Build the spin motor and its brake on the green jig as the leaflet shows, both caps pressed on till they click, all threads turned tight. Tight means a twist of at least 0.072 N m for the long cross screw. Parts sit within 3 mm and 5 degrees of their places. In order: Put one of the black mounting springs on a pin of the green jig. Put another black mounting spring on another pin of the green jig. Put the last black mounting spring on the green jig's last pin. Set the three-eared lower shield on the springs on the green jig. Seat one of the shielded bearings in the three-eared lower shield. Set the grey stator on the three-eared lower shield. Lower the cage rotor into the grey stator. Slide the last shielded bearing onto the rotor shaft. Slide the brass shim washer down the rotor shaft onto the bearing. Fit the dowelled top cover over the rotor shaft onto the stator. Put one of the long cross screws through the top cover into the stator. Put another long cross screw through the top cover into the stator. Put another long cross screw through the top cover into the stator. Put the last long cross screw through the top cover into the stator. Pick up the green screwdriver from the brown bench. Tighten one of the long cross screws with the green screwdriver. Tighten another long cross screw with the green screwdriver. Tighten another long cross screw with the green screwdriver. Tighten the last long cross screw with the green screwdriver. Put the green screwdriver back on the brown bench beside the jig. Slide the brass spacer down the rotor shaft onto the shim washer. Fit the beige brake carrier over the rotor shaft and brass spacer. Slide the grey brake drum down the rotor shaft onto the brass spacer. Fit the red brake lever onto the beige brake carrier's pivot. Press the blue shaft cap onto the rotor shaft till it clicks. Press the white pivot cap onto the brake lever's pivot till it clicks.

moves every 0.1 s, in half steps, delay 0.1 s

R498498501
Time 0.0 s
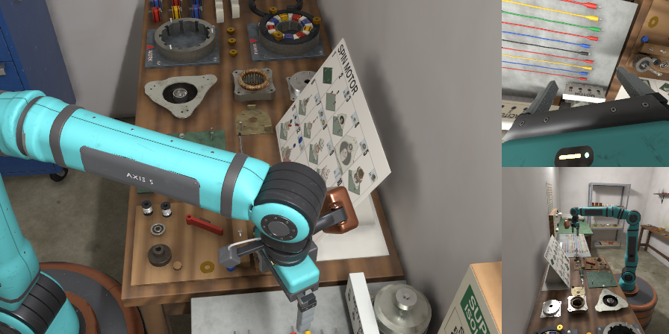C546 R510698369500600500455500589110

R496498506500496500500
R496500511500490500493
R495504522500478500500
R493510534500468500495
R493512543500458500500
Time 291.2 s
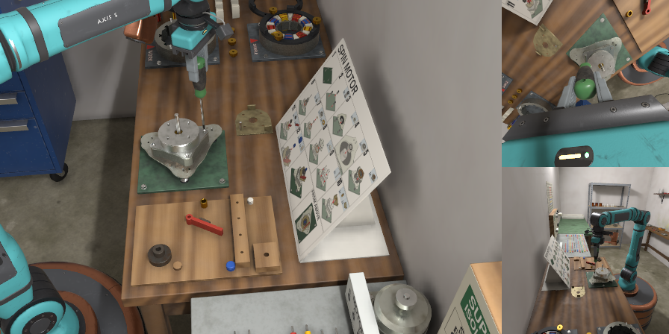C546 R469689503500600500457500410031

R499508498500570500500
R499504498500604500500
R500500496500624500500
R500498496500632500500
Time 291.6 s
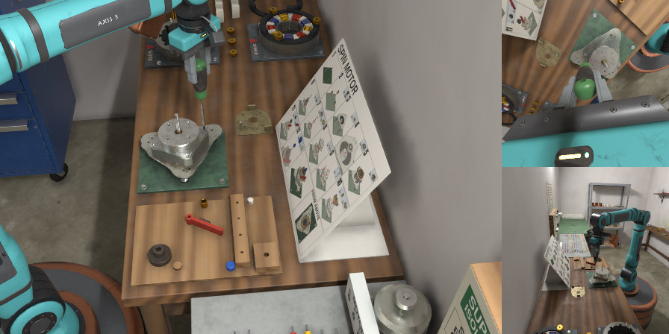C546 R469691503500600500429500430031

R500498496498636501500
R498498496498636501500
R498498496498636501500
R498498496498636501500
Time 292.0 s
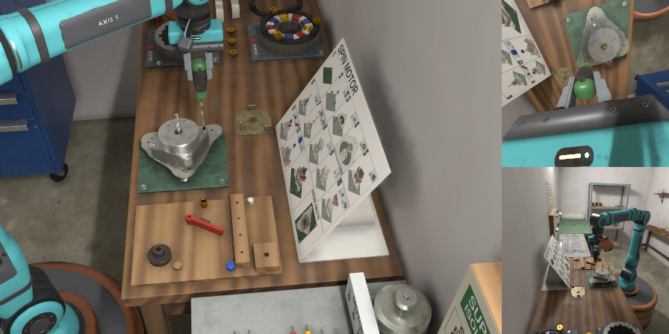C546 R470691503499600501400499502031

R498498496498636501500
R497498497498636501500
R496498495498636501500
R496498495498636501500
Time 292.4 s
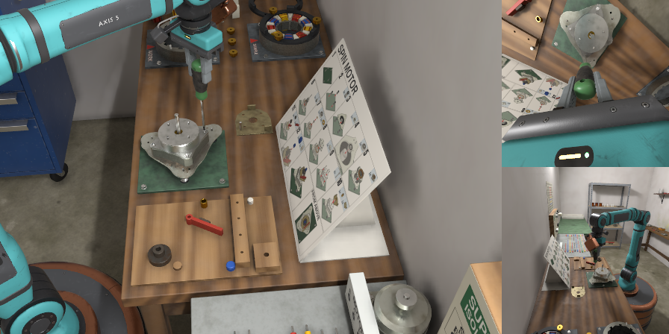C546 R470691503500600500432499573031

R497498497498636501500
R497498497498636501500
R495498498498636501500
R495498498500636500500
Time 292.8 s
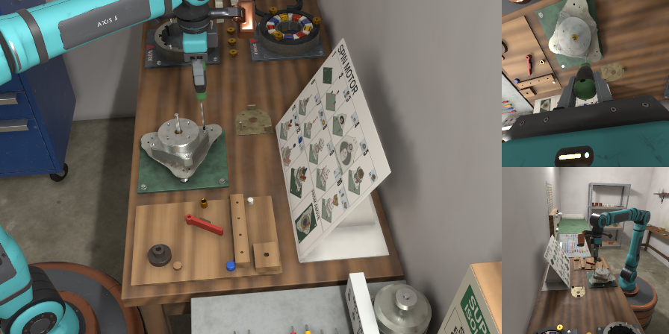C546 R470691502500600500506500600031

R496498500500636500500
R496498500498636501500
R498498501499636503500
R497498499501636502500
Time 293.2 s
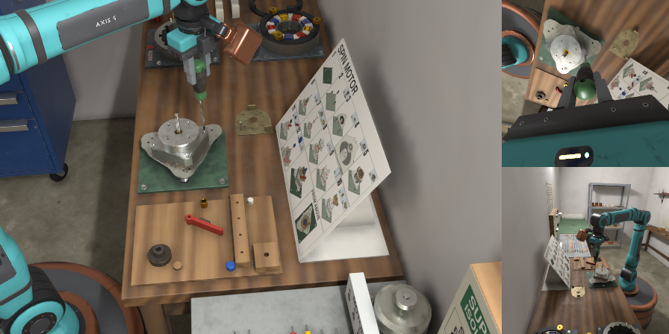C546 R469691502500600500576500565031

R497498499500636500500
R498498501500636500500
R498498501500636500500
R498498501500628500500
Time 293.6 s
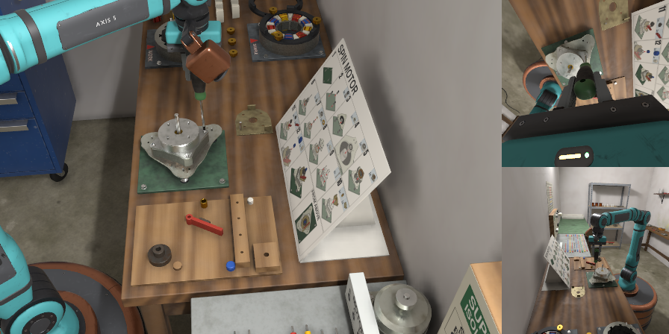C546 R469691502500600500599500489031

R498498501500592500500
hold
hold
R499498498
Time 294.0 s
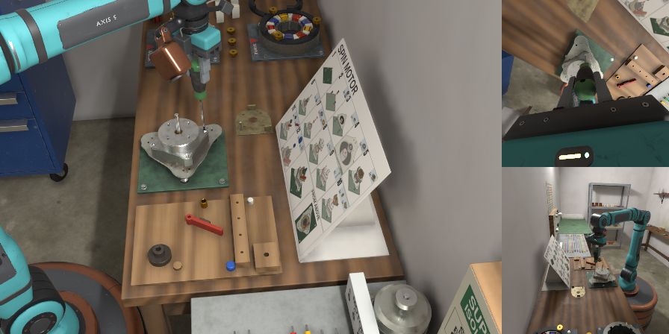C546 R469691503500600500577500436031

hold
hold
R499490498500486500500
R499482498500464500500
R499482498500428500500
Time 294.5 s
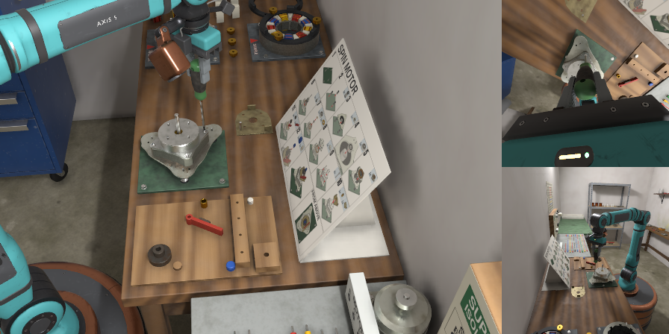C546 R469691503500600500577500436031

R498488496500396500500
R498494496502376499500
R498496496502368499500
R498498496501366497500
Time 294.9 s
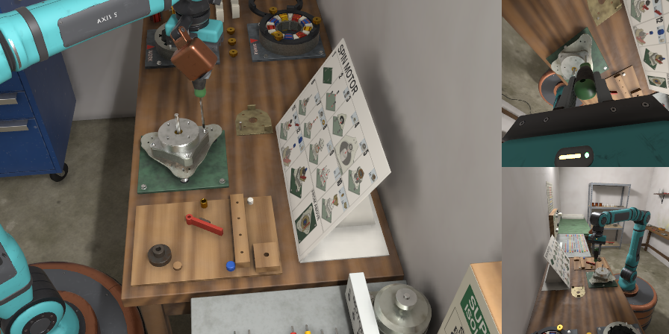C546 R469689503499600500599501483031

R499498498501364497500
R499498498499364498500
R499498498500364500500
R499498498500364500500
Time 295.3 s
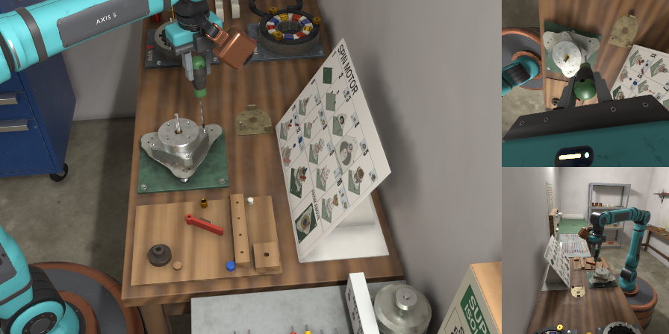C546 R469689502500600500580500559031

R501498497502364499500
R501498497502364499500
R500498500502364499500
R500498500500364500500
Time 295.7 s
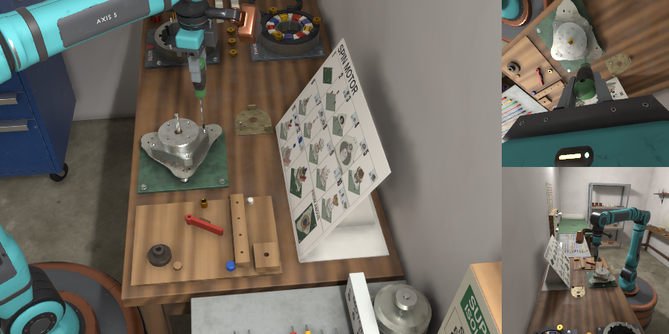C546 R469689502500600500513500599031

R500498500501364502500
R500498500501364502500
R498498501501364502500
R498498501500364500500
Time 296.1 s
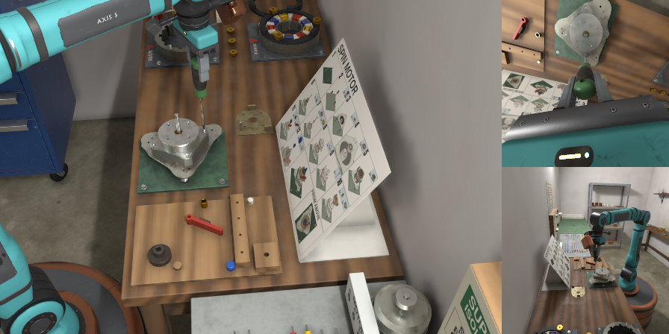C546 R470689503500600500437500578031

R497498499500364500500
R497498499500364500500
R497498499501364502500
R498498501501364502500
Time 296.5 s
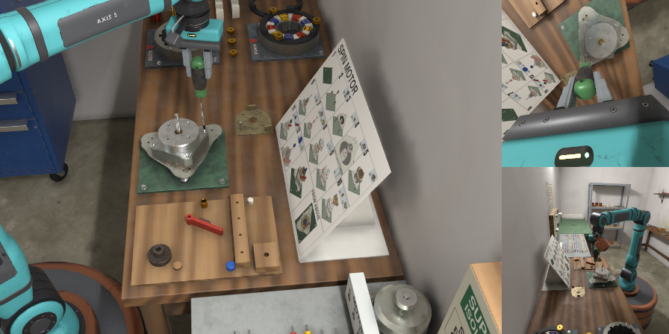C546 R470689503500600500400500508031

R498498501501364502500
R497498499500364500500
R497498499500372500500
R497498499500408500500
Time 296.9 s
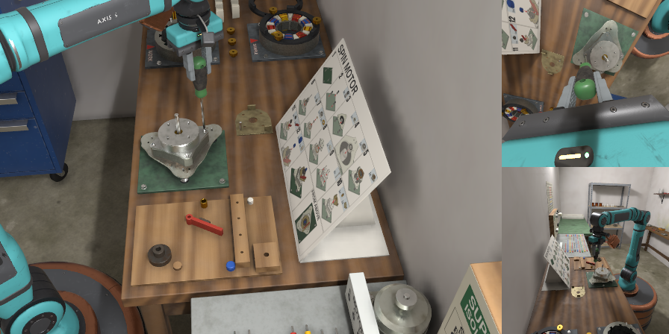C546 R469689503500600500425500433031

hold
hold
hold
hold
